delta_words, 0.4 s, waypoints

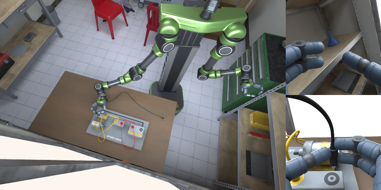R -336 1133 352, -29 0 -96, -95 -8 29, 5, tips 0 -12 127, 12 10 130, -12 11 131. L 933 971 465, 34 -12 -93, -82 45 -36, 24, tips 0 21 129, 12 -20 131, -12 -20 131. Base. Camera 2095, 4 91 42, 100 -4 0

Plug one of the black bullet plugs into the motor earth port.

R right 2 up 1 close 5t500510494i500491495m500491495 L right 0 tipaway 0 close 1t500500500i500500500m500500500 B500500500
